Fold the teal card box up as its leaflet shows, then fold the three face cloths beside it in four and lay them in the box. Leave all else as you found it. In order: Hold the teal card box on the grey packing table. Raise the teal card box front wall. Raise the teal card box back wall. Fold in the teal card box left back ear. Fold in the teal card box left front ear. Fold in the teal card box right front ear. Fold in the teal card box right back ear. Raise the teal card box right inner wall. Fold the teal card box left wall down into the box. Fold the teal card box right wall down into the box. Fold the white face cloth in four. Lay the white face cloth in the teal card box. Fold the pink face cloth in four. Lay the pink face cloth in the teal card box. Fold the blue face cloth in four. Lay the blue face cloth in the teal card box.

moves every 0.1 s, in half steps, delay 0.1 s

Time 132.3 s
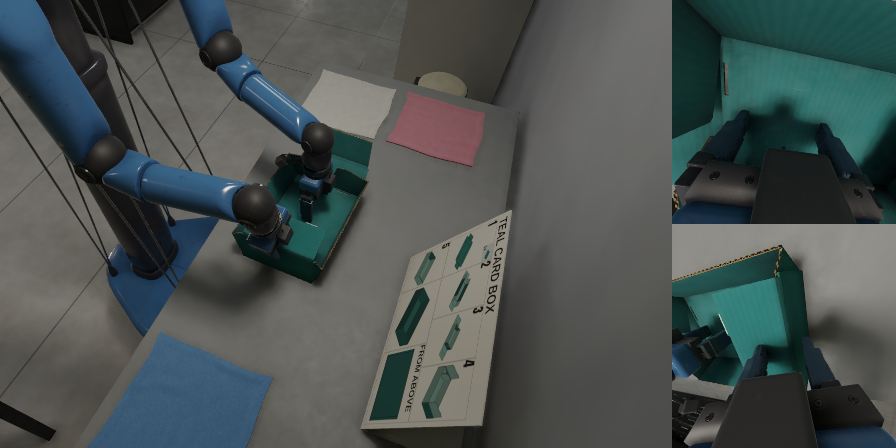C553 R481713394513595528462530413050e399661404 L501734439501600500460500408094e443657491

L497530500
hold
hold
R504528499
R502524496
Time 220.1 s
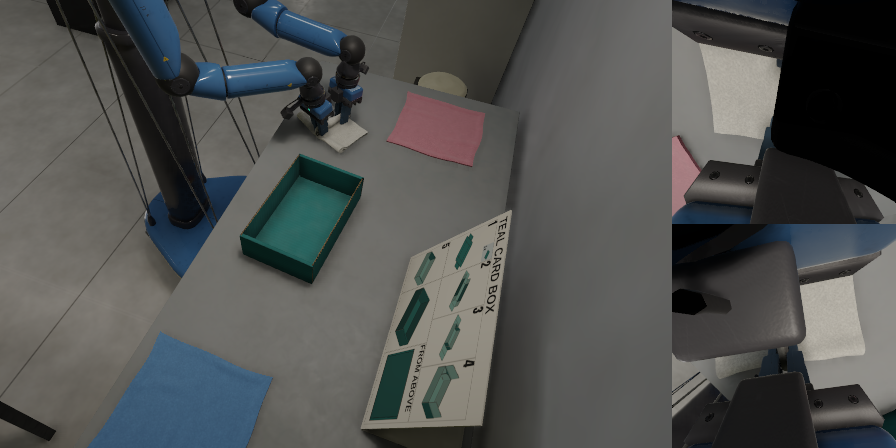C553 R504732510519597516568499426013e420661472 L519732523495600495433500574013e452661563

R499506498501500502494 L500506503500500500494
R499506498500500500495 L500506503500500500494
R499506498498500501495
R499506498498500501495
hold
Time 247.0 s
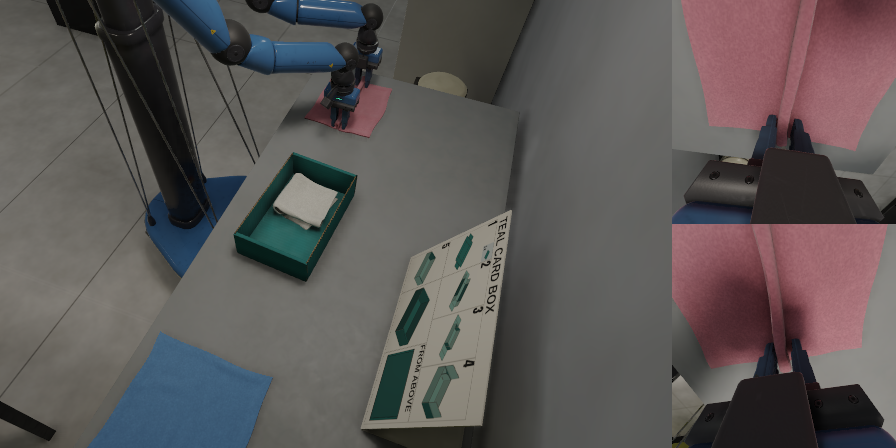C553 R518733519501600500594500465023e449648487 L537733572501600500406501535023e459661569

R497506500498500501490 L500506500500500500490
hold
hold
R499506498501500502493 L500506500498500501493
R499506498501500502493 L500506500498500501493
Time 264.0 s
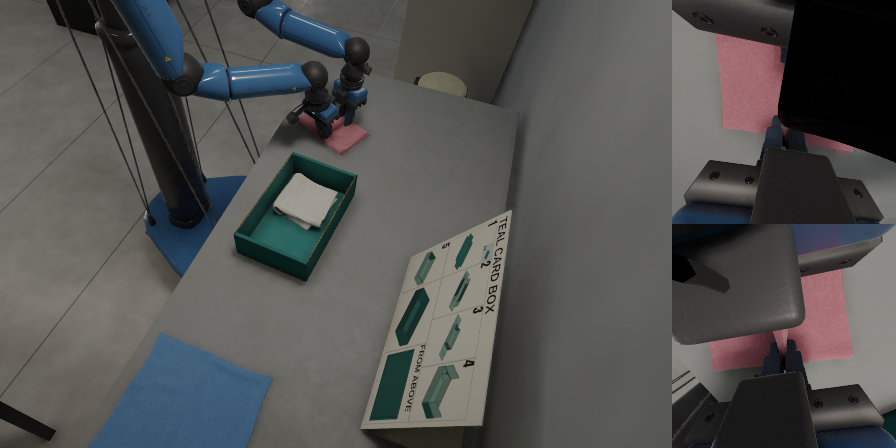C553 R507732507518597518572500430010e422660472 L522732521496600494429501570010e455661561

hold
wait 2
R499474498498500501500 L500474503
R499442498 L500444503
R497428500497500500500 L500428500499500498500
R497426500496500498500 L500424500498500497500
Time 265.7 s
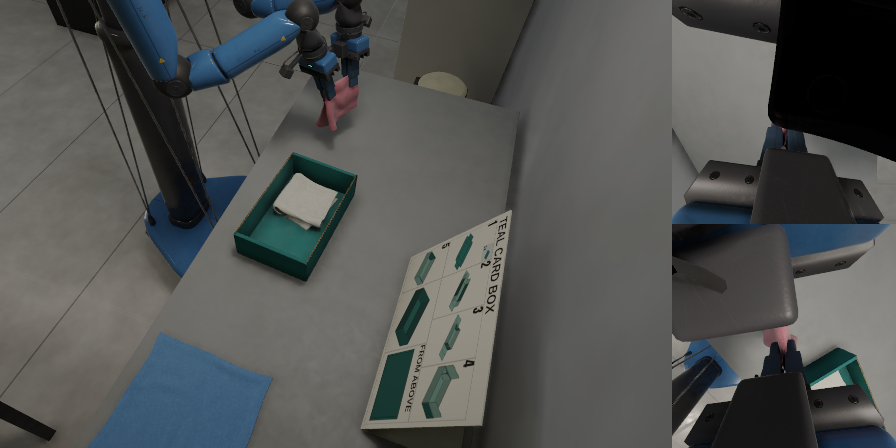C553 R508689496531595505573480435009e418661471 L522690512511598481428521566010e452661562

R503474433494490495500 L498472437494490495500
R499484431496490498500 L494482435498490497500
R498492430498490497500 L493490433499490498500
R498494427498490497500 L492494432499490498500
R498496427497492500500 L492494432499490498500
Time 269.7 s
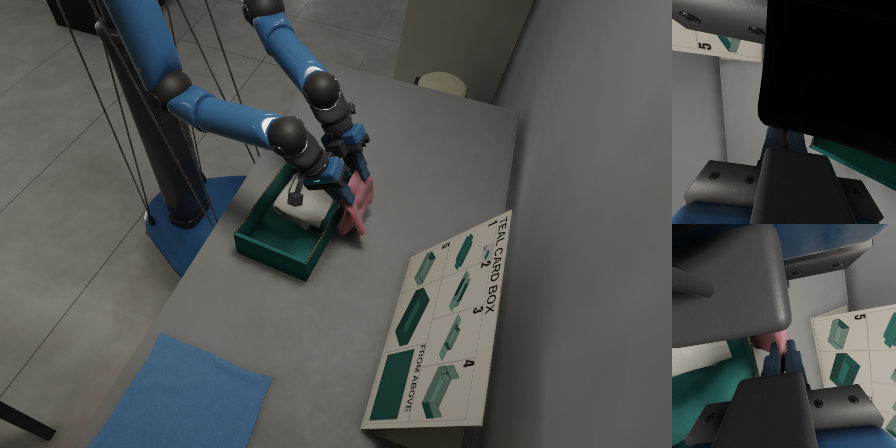C553 R518700416558582500577446465009e417661459 L527701435546584471424554536010e464647523

R449518522502500503500 L451518524501498504500
R449518522502500503500 L449518522502500506500
R451518521502500506500 L452518523504500505500
R451520521503500508500 L451520521502500506500
R455520520502500506500 L454520522503500508500
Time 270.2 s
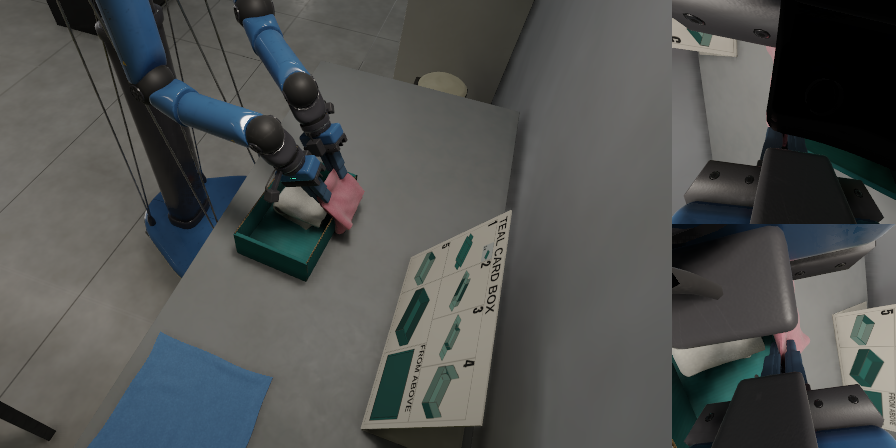C553 R505706422554584502579450464009e407662466 L514706441543586473422551536010e457653531

R472512513 L471512514
hold
R500500500
hold
hold
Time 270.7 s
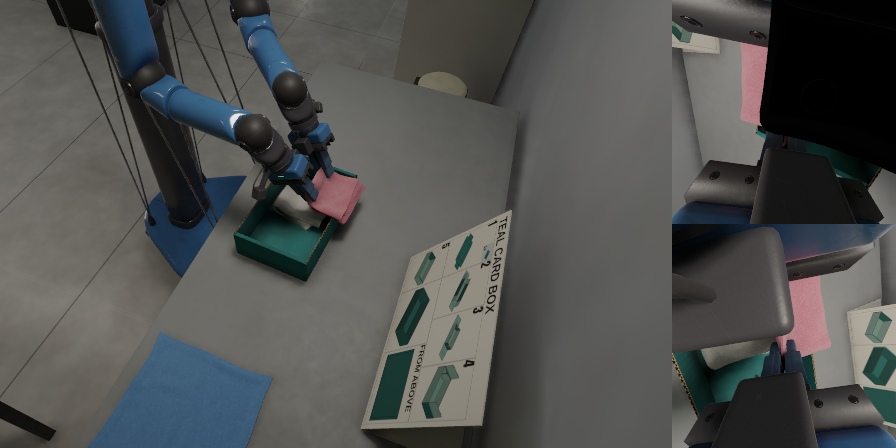C553 R499708425552585502580452463009e402662469 L508709444540588474420548537010e455654534

hold
R496500501501500502500 L497500502
R488506504502500503500 L488508507501500502500
R479514508501500504500 L480516510502500506500
R474520512502500506500 L477518512502498506500
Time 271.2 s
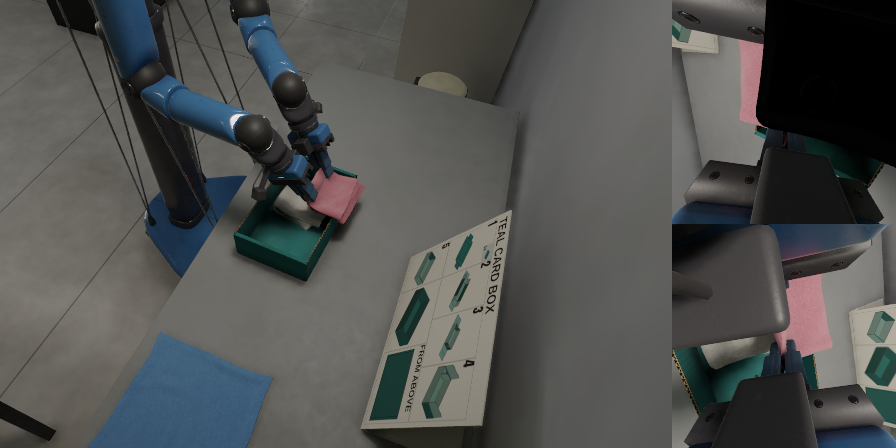C553 R498709426551586503581454463009e402662469 L507710445540588474420547537010e455655534

R472520513502500506500 L474518512502498506500
R472518513502500506500 L472520513503500508500
R474518512503500508500 L472520513503500508500
R474520512503498508500 L474518512504500505500
R474520512503498508500 L474518512505500506500
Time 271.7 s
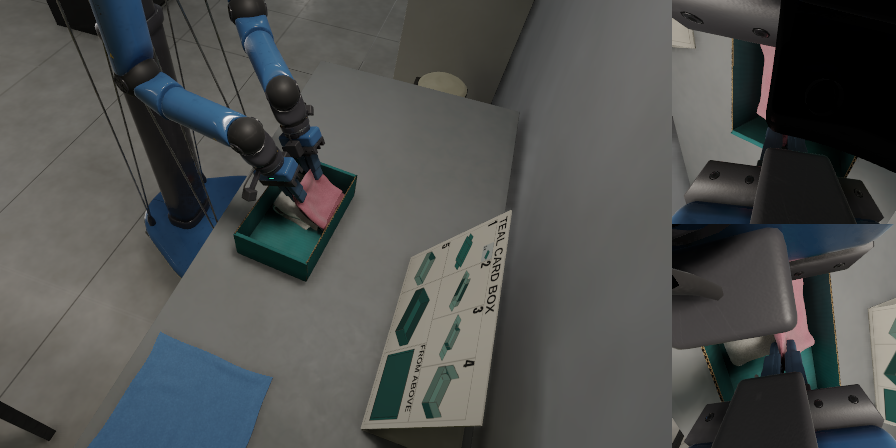C553 R491714429546589505583459462009e398662472 L500715448534591476417541538010e453656537

R475520511504500509500 L477522512504500509500
R479522508504500509500 L478522511503500510500
R486514505 L486514505
hold
L498500501501500502500
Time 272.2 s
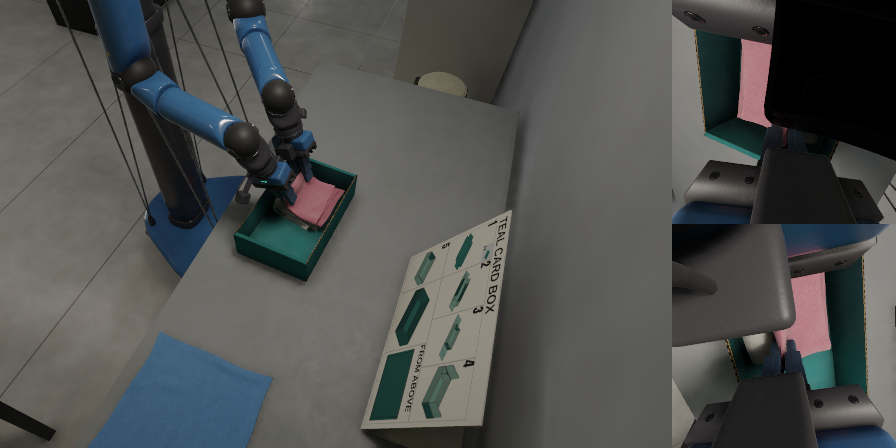C553 R485720432541591508585465462009e396662473 L494720451529593479415535539010e452657538

R500500500501500502500
hold
R496502501501500504500 L498502501502500503500
R494506502503500508500 L495506504503500508500
R492510503503500508500 L494510505503500508500
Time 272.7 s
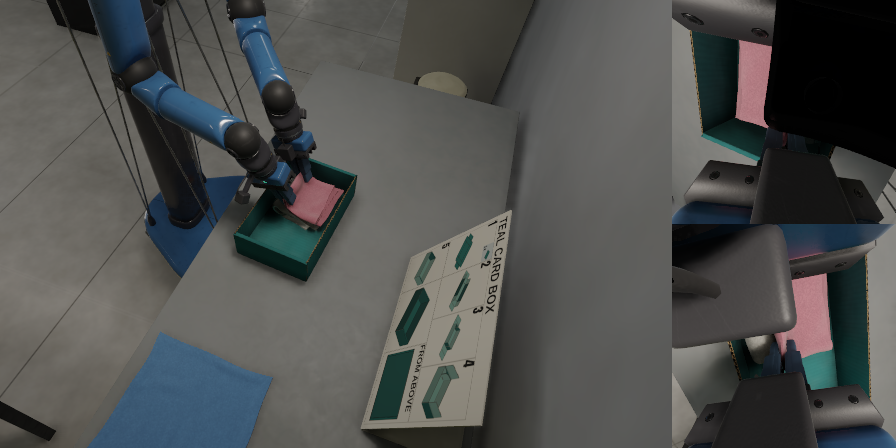C553 R484720432539592509586467461009e396662473 L494721451527594480415533540010e452656538

R494510502502500506500 L495510504504500505500
R496506501501500504500 L497506502502500503500
L498502501
hold
hold
R502500499500500500513 L502500499501500502513
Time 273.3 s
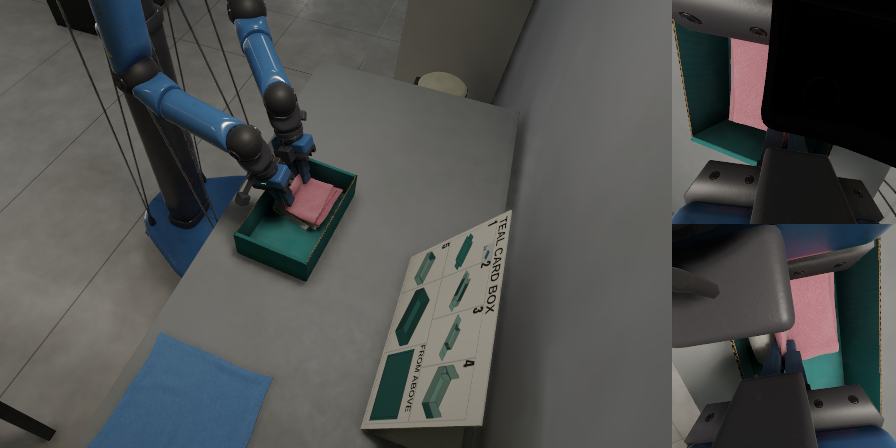C553 R484722432536593510587470461009e397662472 L493723451524595481414530540010e452656537

R503500498500500500524 L504500499501500502523
R506498498 L506498498
R508498497 L508498497
R505496496 L504496499
R500494500 L500492500
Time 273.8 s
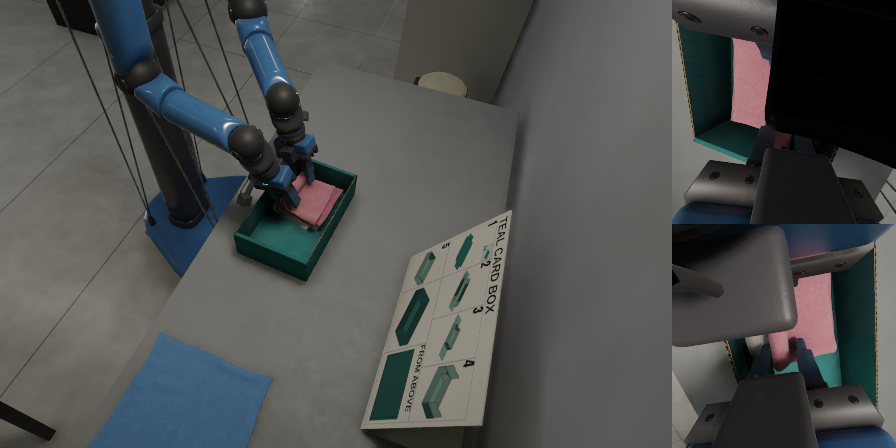C553 R485722432536593510587470461033e398662471 L494723451524595482413529541031e453656536

R497486502 L496484501
R494474505 L494476502
R489462505501500502500 L491464504
R486454505502500503500 L488454507501500504500
R489446505503500508500 L486446505502500506500
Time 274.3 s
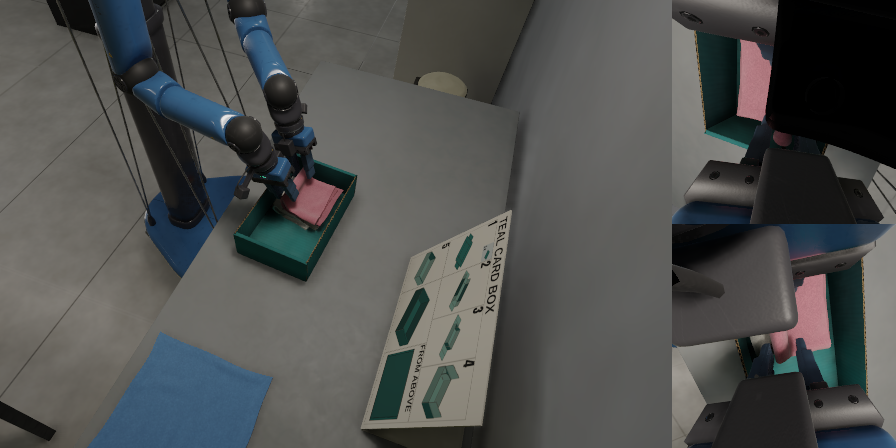C553 R483715432535593510587471460033e397662472 L492716451523595482413529541033e452656537

R491444504504500509500 L491444504504500509500
R497446502505500511500 L497446502507500512500
R502452499506500515500 L502452499508500514500
R502472499 L503472498504500509500
R502490499502500503500 L502490499
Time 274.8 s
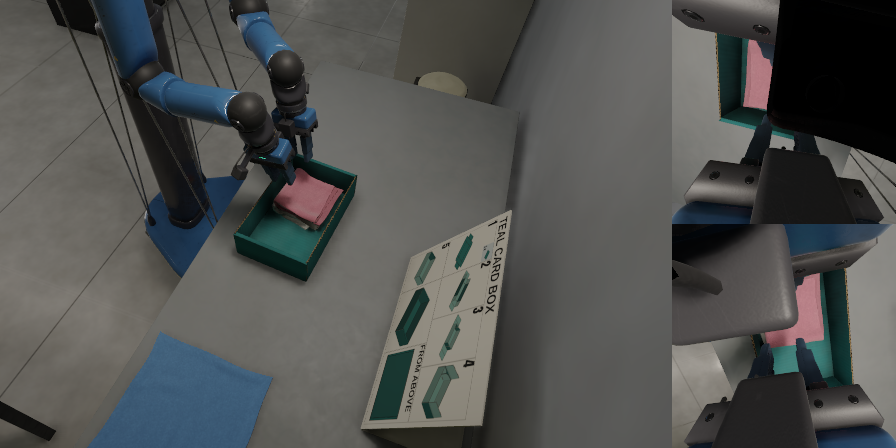C553 R482701433526596514589482459033e401662469 L491702452514598486411518542033e454655535

R501498502
hold
L498500501
hold
B500499500
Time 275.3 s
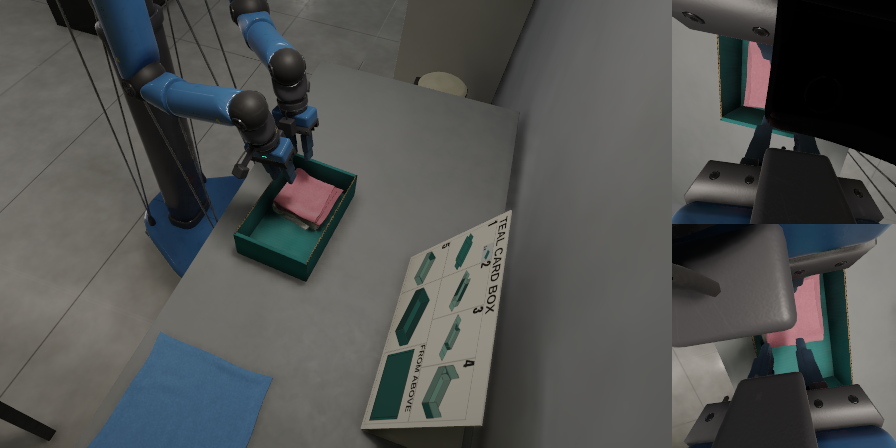C553 R482701433525596515590482459033e403662468 L491701452513598486411518542033e455655534

B500495500
B500489500
B500483500
B500478500
B500473500
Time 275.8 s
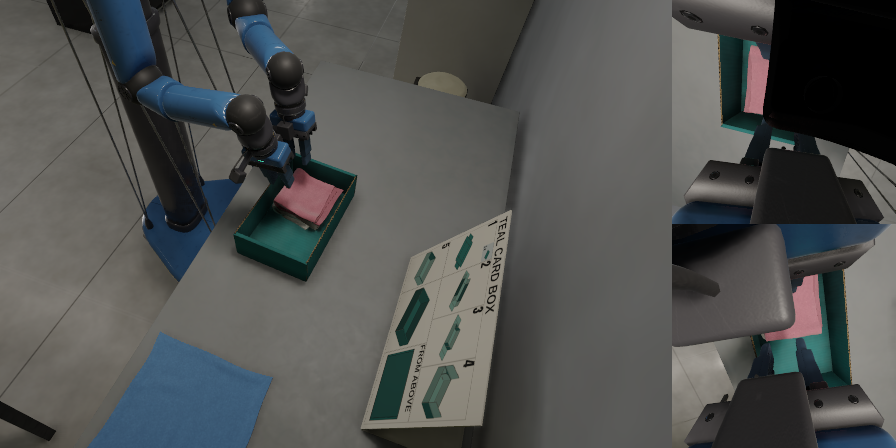C553 R480700428525596515590482459033e401662464 L489701447513598486411518542033e453655530

B500468501
B500463501
R499500498 B500459500
B500456500
B500453500
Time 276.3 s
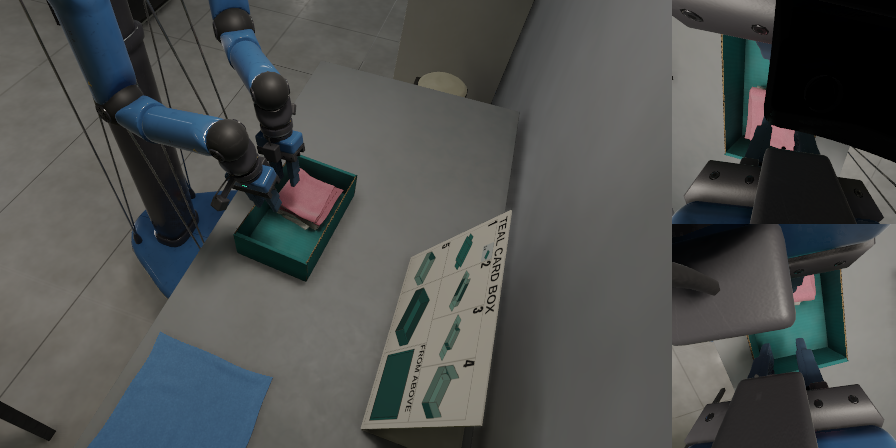C553 R474701410525596515590482459033e395662447 L483701429513598486411518541033e447655513

B500449501
B500447501
B500445500
B500444500
B500443501
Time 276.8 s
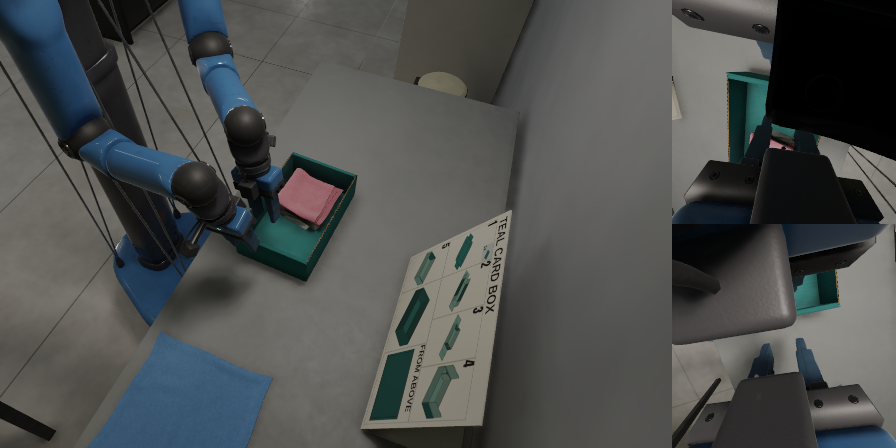C553 R464701382525596515590482459033e386662420 L473701401513598486411518541033e437655486

B500444501
B500444500
B500445500
B500447500
B500450501
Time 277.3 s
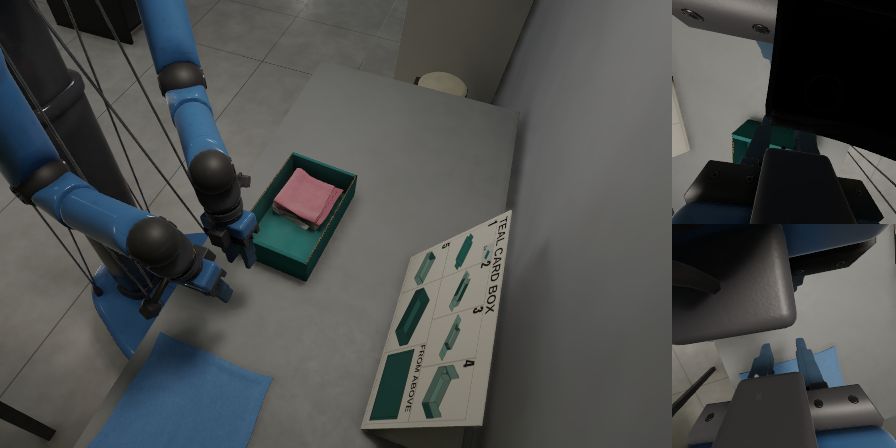C553 R454701353525596515590482460033e375662391 L463702372513598486411518541033e427655457

B500452501
B500455500
B500459500
B500463500
B500468500
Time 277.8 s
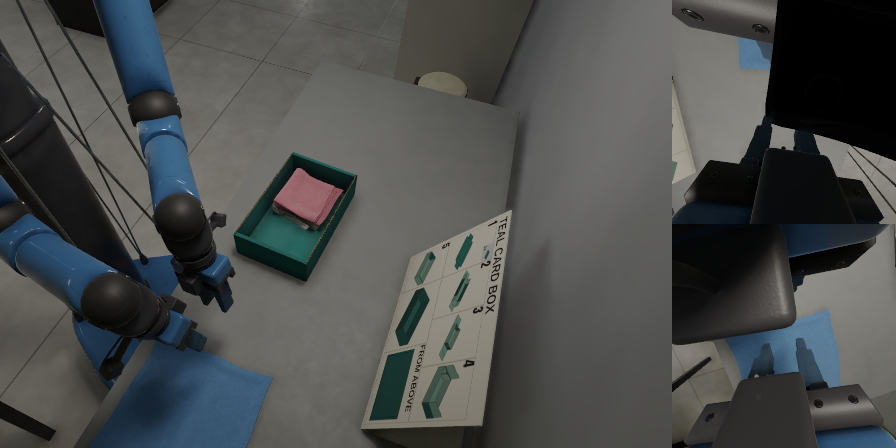C553 R446701330525596515590482460033e367662367 L455702349514598487411518541033e418655433

B500473500
B500478501
B500483501
B500489500
B500494500
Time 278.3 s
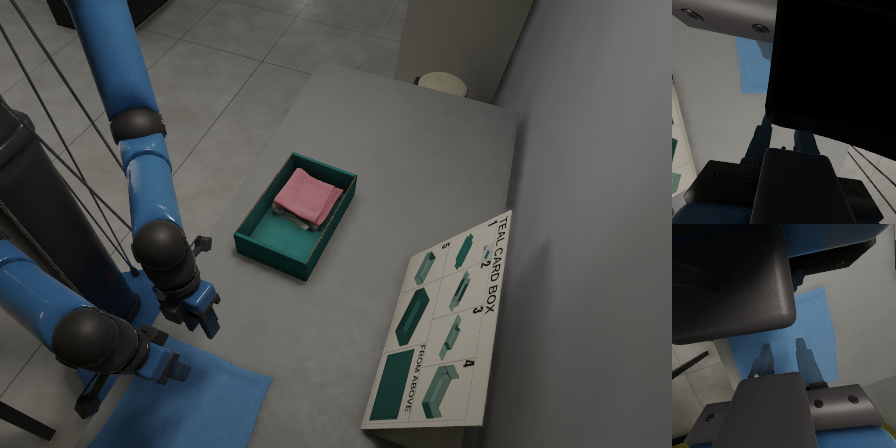C553 R442701318525596515590482460033e362662353 L451702337514598487411518541033e414655419

hold
hold
hold
hold
hold
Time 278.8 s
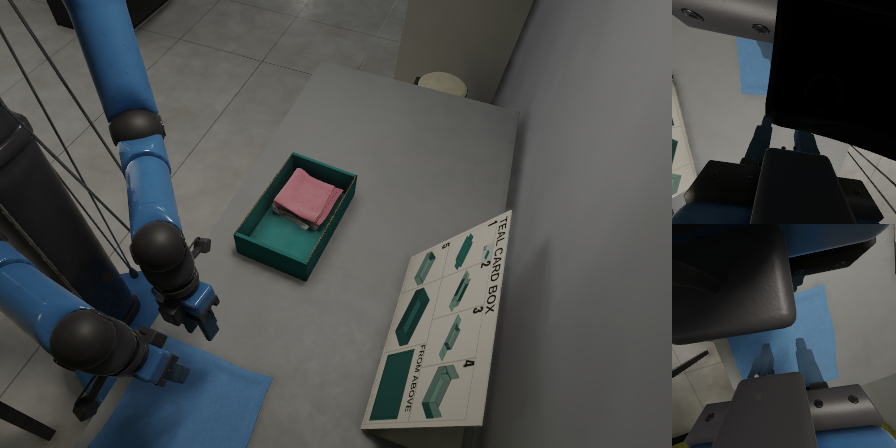C553 R442701317525596515590482460033e362662352 L450701337513598486411518541033e413655418

R498502494500500500523 L499502498500500500524
R492512469495500506500 L499510496502498503500
R486522443491498511500 L501520494505496506500
R482528431491498514500 L503524490504496509500
R483528428488498514500 L503526488504496509500
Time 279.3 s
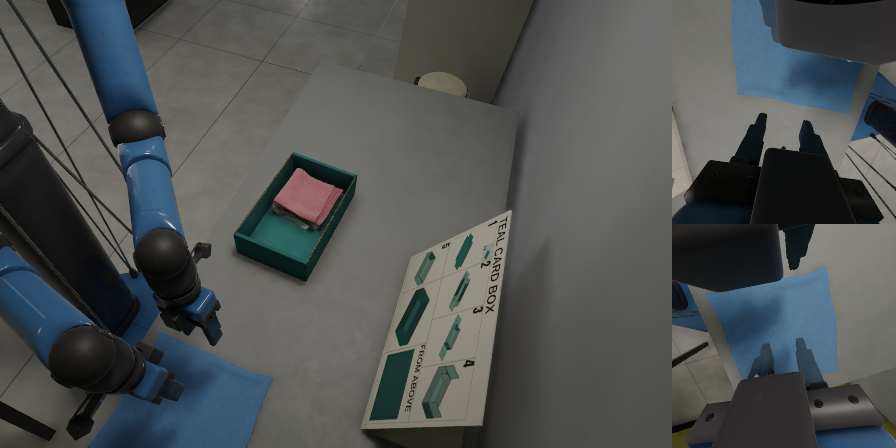C553 R439704309520597511591486461033e364662350 L450705336511599489409514540054e414654416

R481528430488498514500 L502526489505496506500
R480530431488500514538 L499528491505496506515
R482534434489500513500 L498532494505496506500
R484538440494498512500 L500538493506496505500
R485544445495498511500 L500544493507498507500
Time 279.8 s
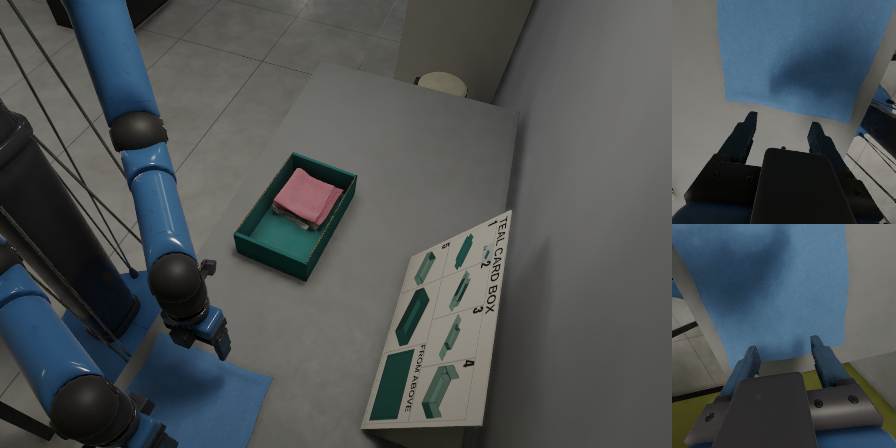C553 R434713290507600502593494463071e371662344 L451713333504600494407506536072e417650411

R487550448496498508500 L499548491507498507500
R488554457496498508500 L498554494507498503500
R491552467 L498554497504498502500
R494532485 L497532500
R498510497498500501500 L500508500500500500500
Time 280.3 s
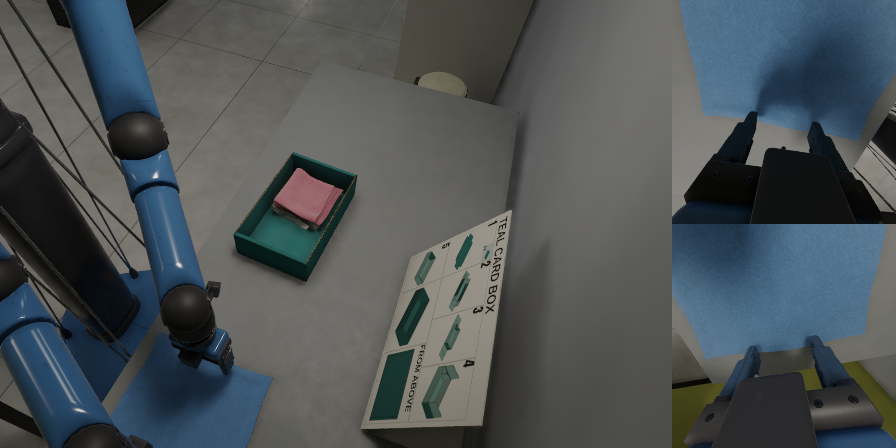C553 R431727278501600500594500465071e377660337 L450727331500600500406500535072e421644402

hold
hold
R501512504 L501512502
R500526507500502500500 L503526500500502500500
R502526506 L503526500
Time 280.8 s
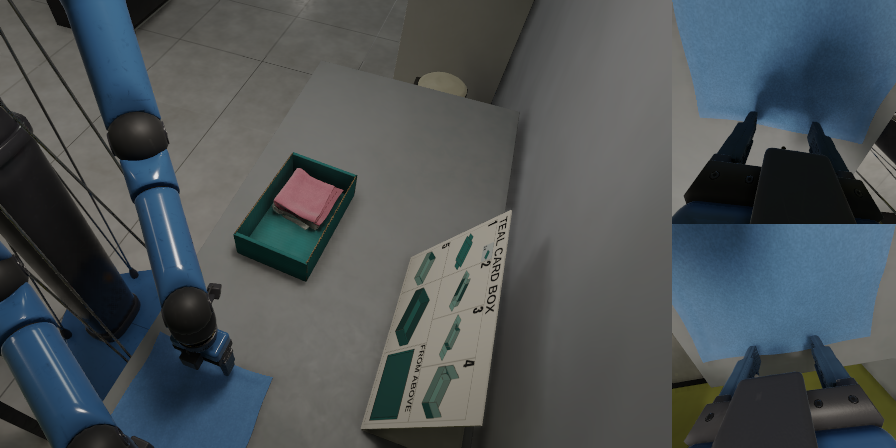C553 R431729279500600500594500465071e377660337 L451729332500600500406500535072e421644401

R501518502 L502518499
R500512500 L500512500
R498510501 L500508500
L500508500
R500508500
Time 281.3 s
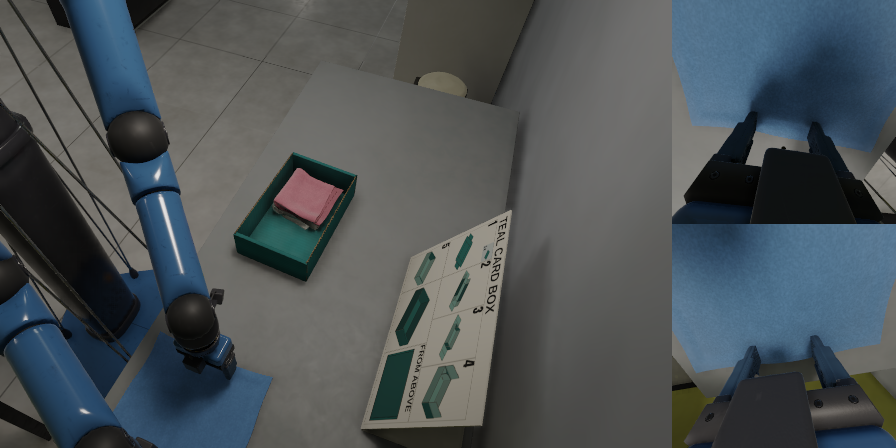C553 R431733279500600500593500464071e377660337 L451733331500600500407500536072e423640398

R500508500
L500508500
hold
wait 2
R500508500500500500490 L498506501500500500490
hold
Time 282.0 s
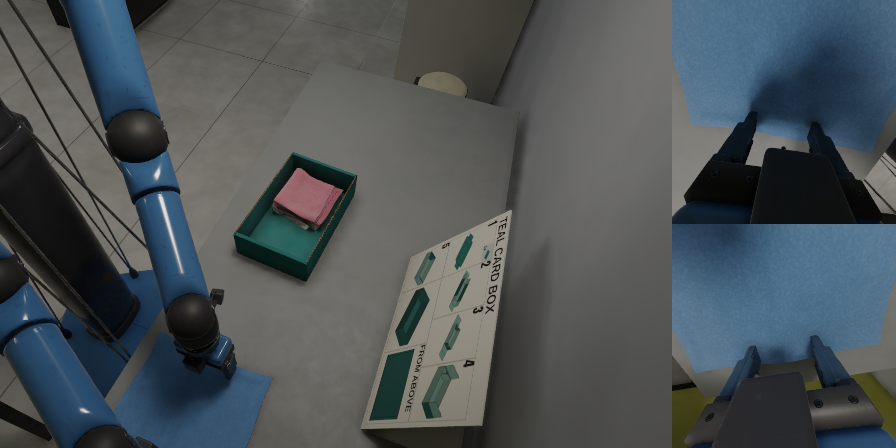C553 R431733279500600500593500464071e377660337 L451733331500600500407500536072e423640397

hold
hold
hold
hold
R500508500503500500490 L501508502500500500490
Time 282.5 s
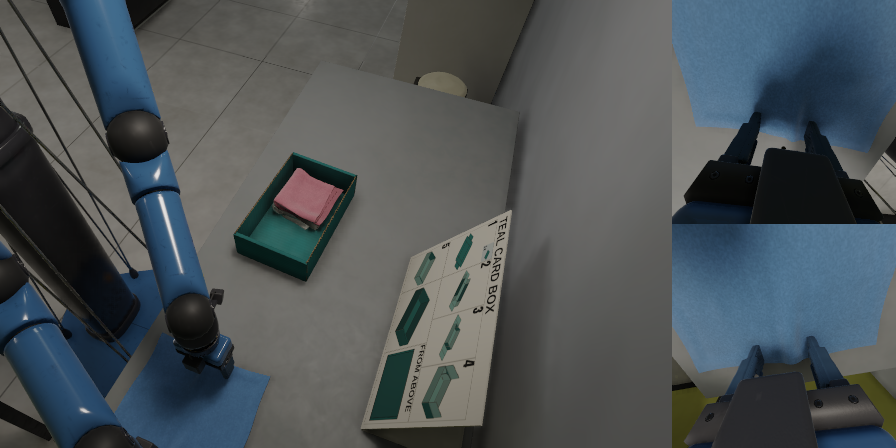C553 R431733279500600499593500464062e377660337 L451733331500600500407500536062e423641398

hold
R498508501500500500500 L500506503
hold
R500508500500500500490 L500508503503500500490
R500508500501500502490
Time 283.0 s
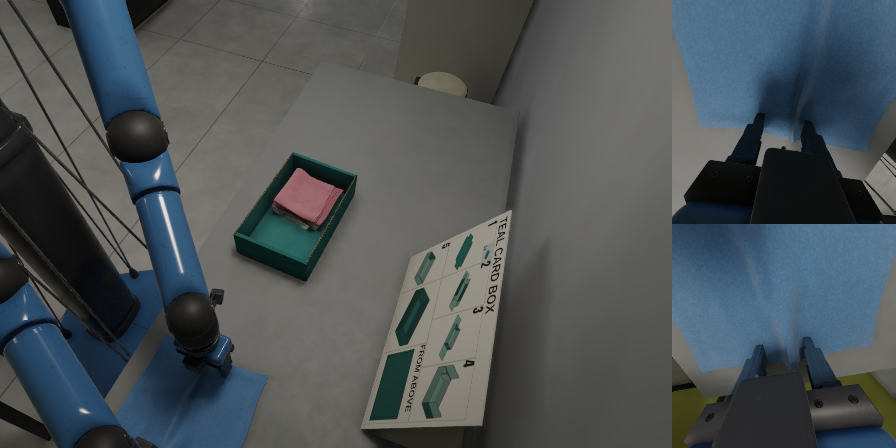C553 R431733279500600500593500464045e377660337 L451733331500600499407500536045e423641398

hold
L500506503500500500500
R498508501500500500490 L500506503500500500490
R498508501500500500490 L500508503500500500490
hold
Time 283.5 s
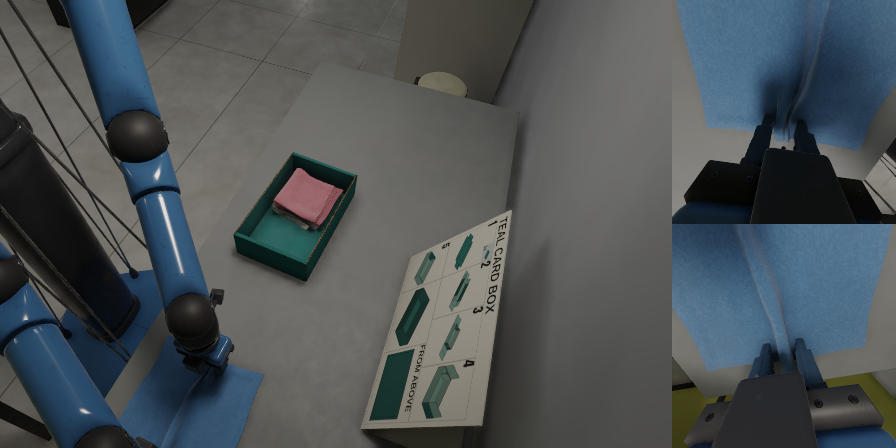C553 R431733279500600500593500464032e377660336 L451733331500600500407500536033e423641398

hold
R498508501501500502490 L500508503503500500490
R498508501501500502490 L500506503503500500490
R500508500
L500508503500500500500
R500508500500500500490 L500508503500500500490
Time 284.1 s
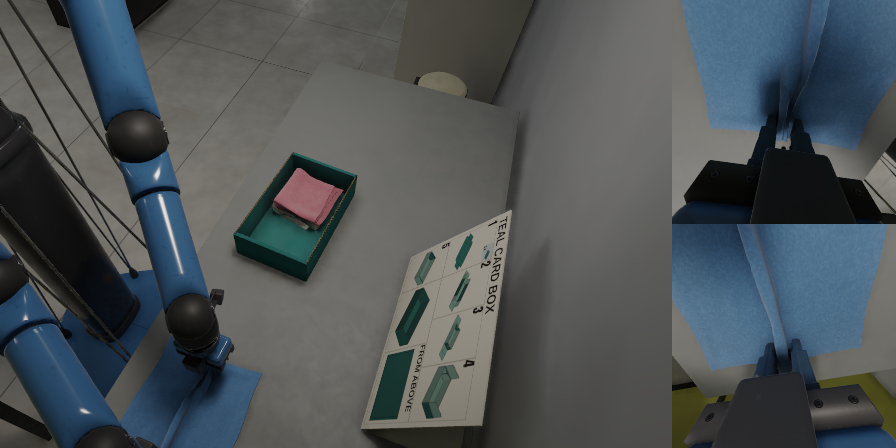C553 R431733279500600500593500464022e377660336 L451733331500600500407500536023e423640397

R500508500500500500490
R500508500500500500490
R500508500500500500493
hold
R498508501501500502504
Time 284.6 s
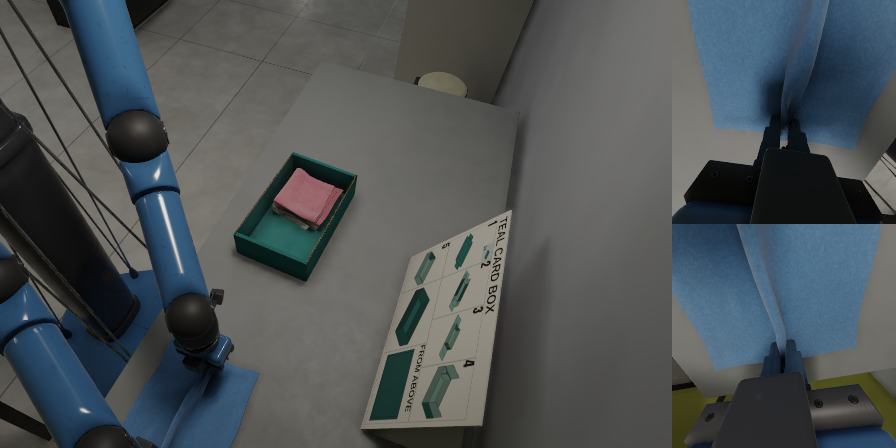C553 R431733279500600499593499464010e377660337 L451733331500600500407500536015e423641398

hold
hold
hold
hold
R500508500502500499493 L500506503501500502493
R500508500502500499493 L500506503501500502493
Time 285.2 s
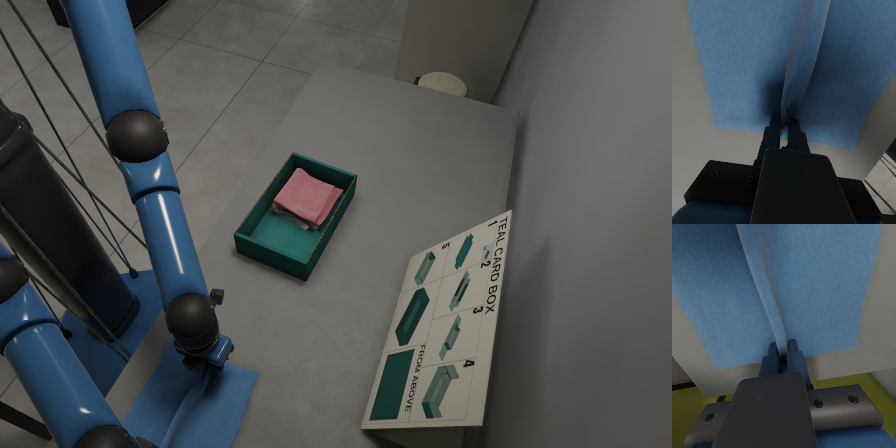C553 R431733279500600499593500464014e377660337 L451733331500600500407500536015e423641398

R498508501501500502493 L500508503500500500493
hold
L500508503502500499495
R500508500500500500495
R500508500500500500495
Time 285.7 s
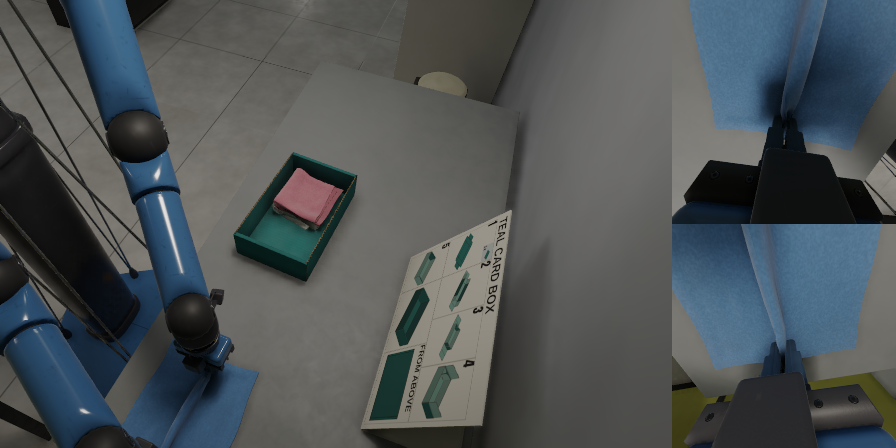C553 R431733279500600500593500464009e377660336 L451733331501600500407501536008e423641398

R498508501500500500495 L500506503501500502500
hold
hold
hold
hold
R500480500 L500480503
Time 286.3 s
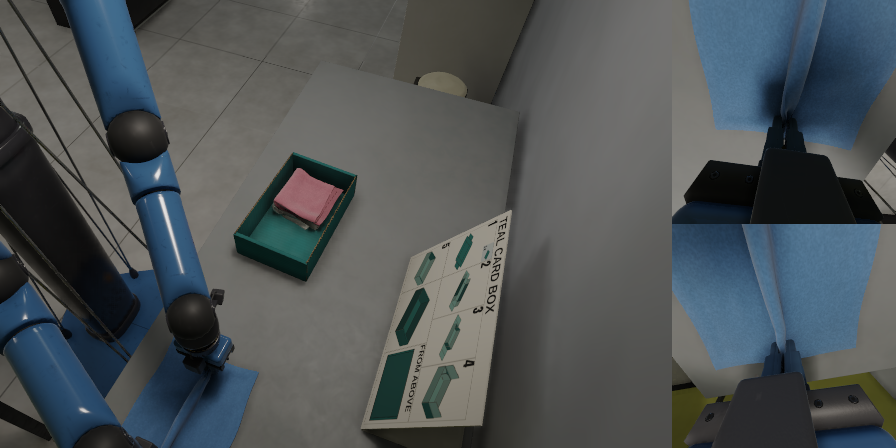C553 R431733279501600499593499465008e377660337 L451733331500600500407500536008e423640398

R500452500 L500452503
R500436500 L500436503
R498434501 L500434503
R497434502 L501434504
R497436502501502502500 L504436502500502500500
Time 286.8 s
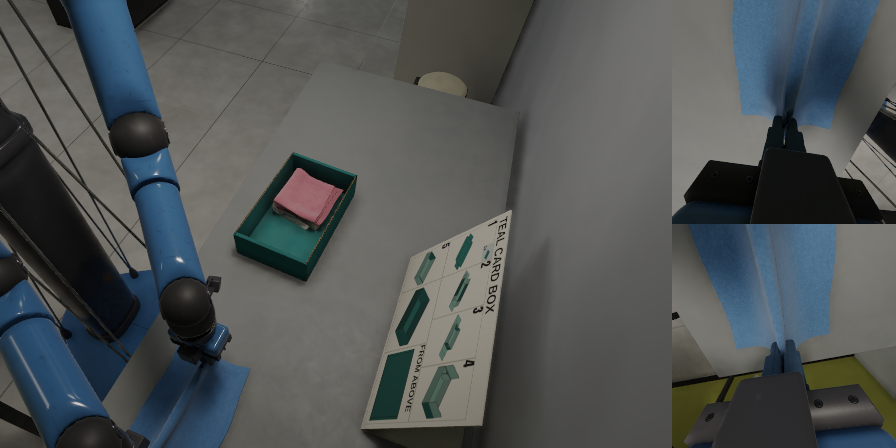C553 R431719279500600499593499465008e376661338 L451719331500600500407500536008e420645403

R494440505501510502500 L512440499502510499500
R491444509501520502500 L520444498502518499500
R489456515500524500500 L528452494500524500500
R488466521500526500500 L531466495501528502500
R489480525500530500500 L534478493500530500500
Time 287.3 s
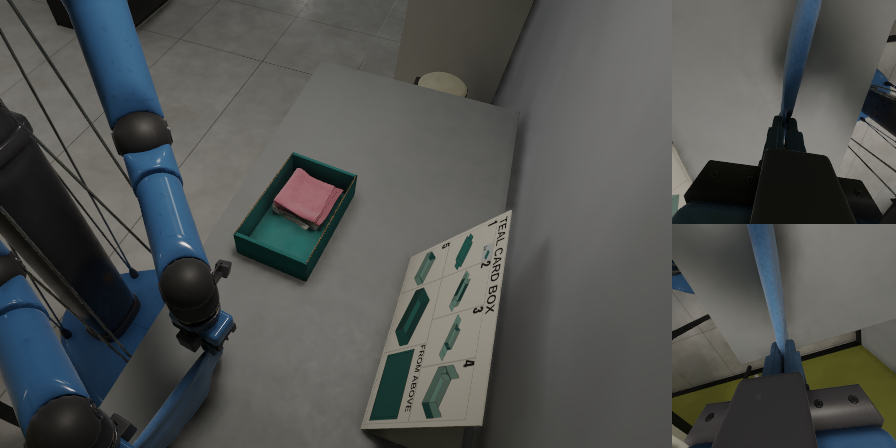C553 R429704282500600499587499451008e375661339 L456704331500600500413500549008e422645404

R488490528501532502500 L537490490500532500500
R489496530503532500500 L538496487500532500500
R491498529502532499500 L537496486500532500500
R491498529500532500500 L536496489502534499500
R491498531500532500500 L535496487499534498500
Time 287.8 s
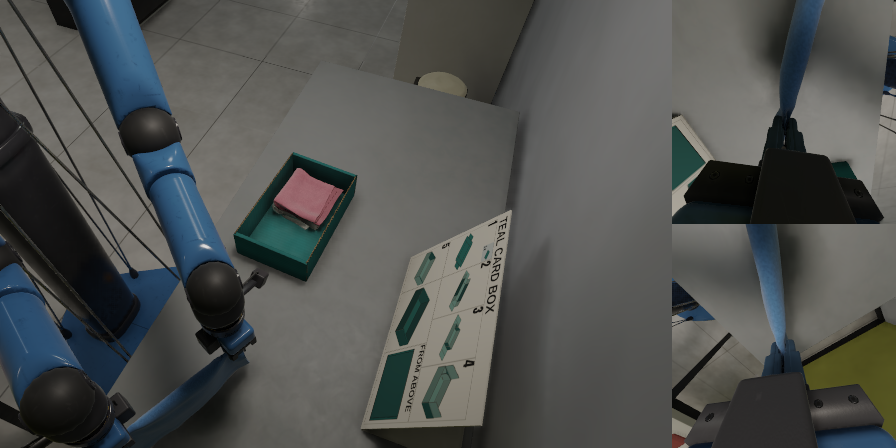C553 R426702290500600500568500427008e371662344 L466702327500600500431499573007e428639398

R493500532499532498500 L533498484496532498500
R497502530496532498500 L529502482496532498500
R499502530494532499500 L525504477496532498500
R499504533496532498500 L526502474495532496500
R501506532495530496500 L526502474493532497500
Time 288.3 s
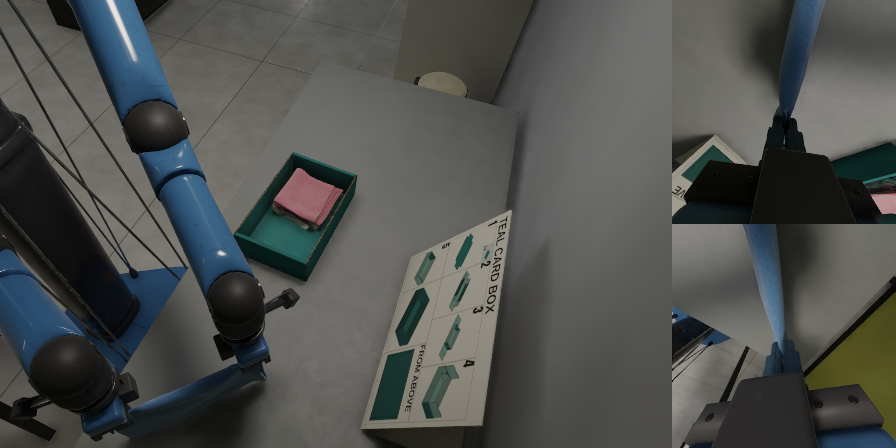C553 R425702298501600497543497410006e365662349 L474703322501600498457503590008e434631392

R501506532495530496500 L524504475493532497500
R499504530496530498500 L522504476493530497500
R500502527496528498500 L522502476495528496500
R500502520497520500500 L514500485496520498500
L505500494
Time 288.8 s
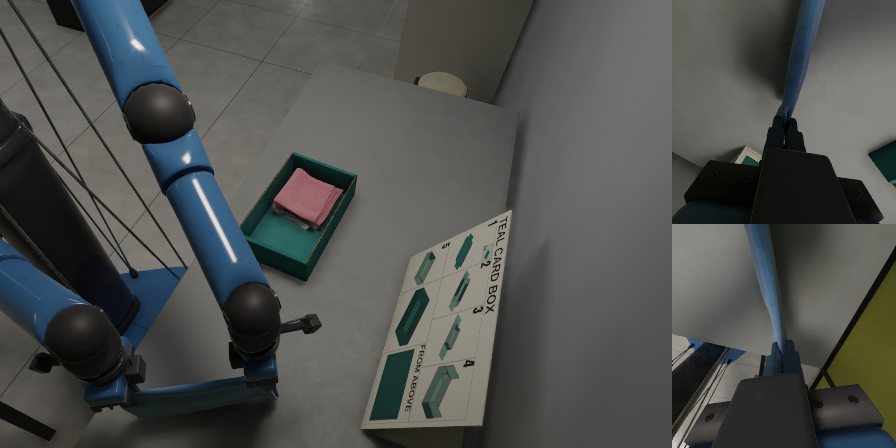C553 R425704307501600492517491402006e359662354 L480703315501600492484508598008e441616384

R498500501
L502498499e497502502
Le496510505
hold
hold
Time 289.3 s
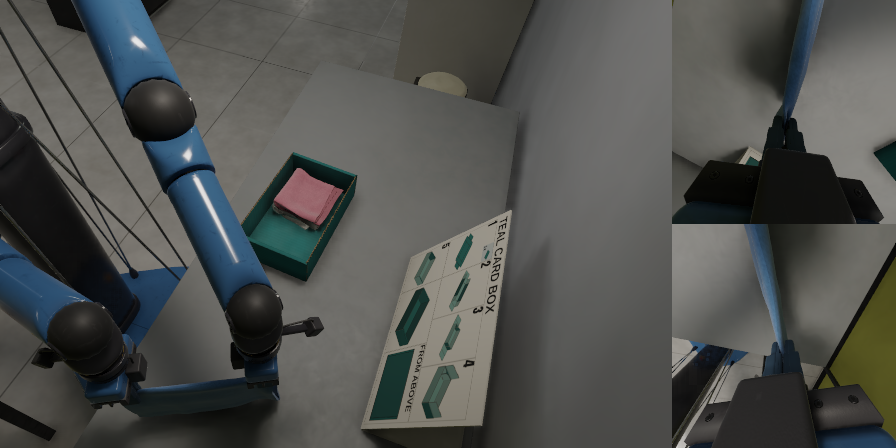C553 R425704307501600492515492401006e358662354 L481704315501600492485509599008e442613383

hold
hold
hold
hold
hold
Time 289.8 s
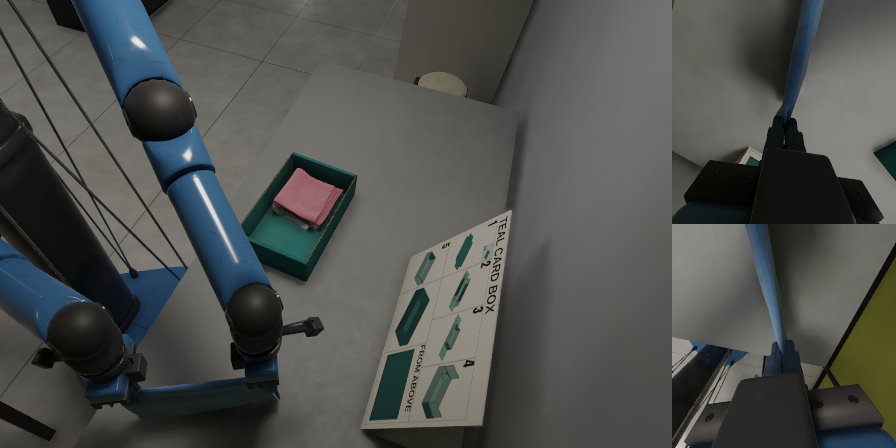C553 R425704307501600492515492401006e359662354 L481704315501600491485509598008e442613383

hold
hold
R497506510496500498500 L500508507496502498500
R495512521492500499500 L497514520493502497500
R494514526492500499500 L495516531492500499500
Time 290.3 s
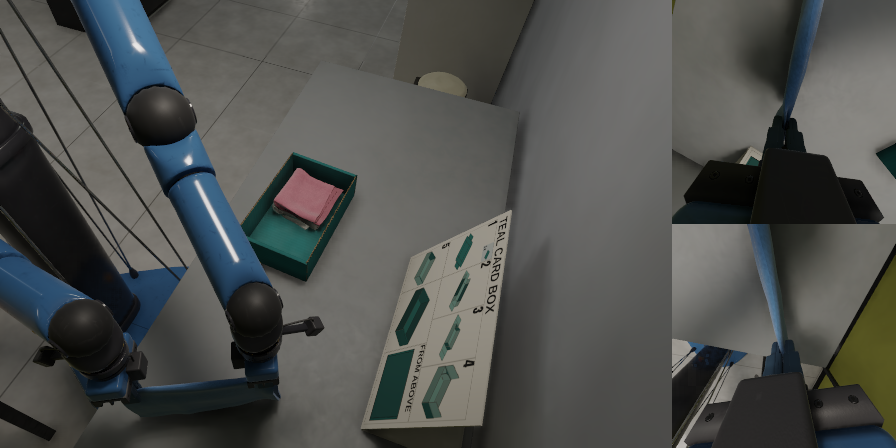C553 R425705308502599490515490402006e357662354 L481705316502599490486510598008e441618385

R495518531489500498500 L496516532489500498500
R491524536486500498500 L494526536486500498500
R491528539483500497500 L494530539483500497500
R494528539482500496500 L494530539482500496500
R494530539482500496500 L494528539482500496500
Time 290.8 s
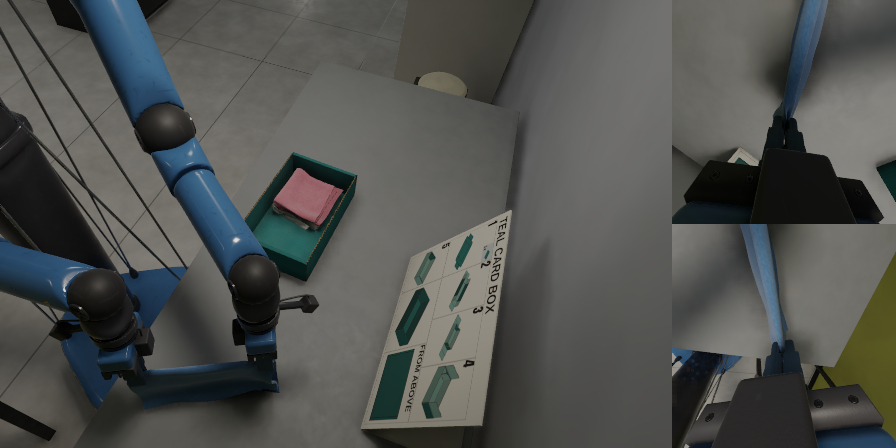C553 R424711317503597477515477404006e347661356 L479711326503597477485523596008e433640402

R493530537483500497500 L495530538483500497500
R491532536483500497500 L494532536482500498500
R491532536483500497500 L494532536480500497500
R493532537483500497500 L494532536482500496500
R494532536483500497500 L496530535482500496500
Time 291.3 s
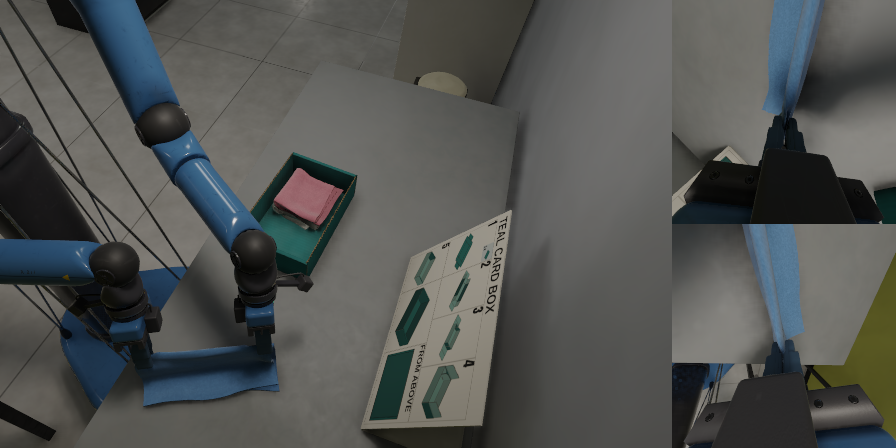C553 R422719328506592461514461409006e339659351 L478719336506592461486539591008e426652419

R494532536483500497500 L494530536482500496500
R493530537483500497500 L494530536482500496500
R493530537483500497500 L494530536482500498500
R493528537483500497500 L495528538482500498500
R494518529489500498500 L497520530488500497500
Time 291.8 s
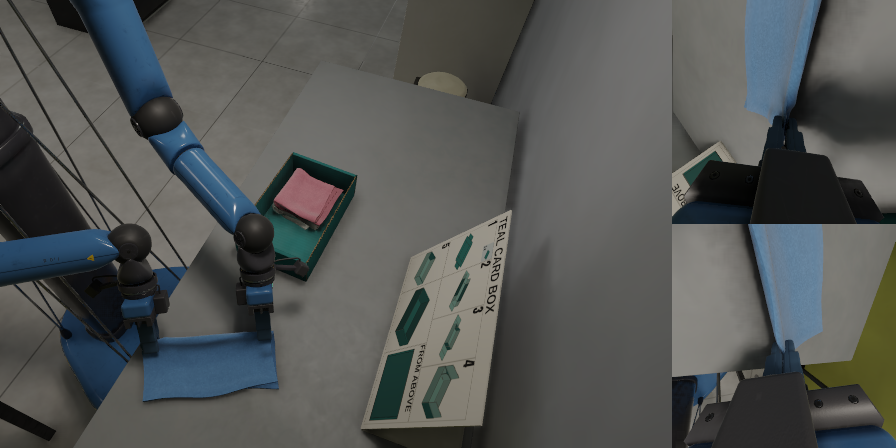C553 R421728338508584446512446417006e342659343 L476728346508584447487554583008e418658432

R498508514494500499500 L498508514
R498502501
hold
hold
hold
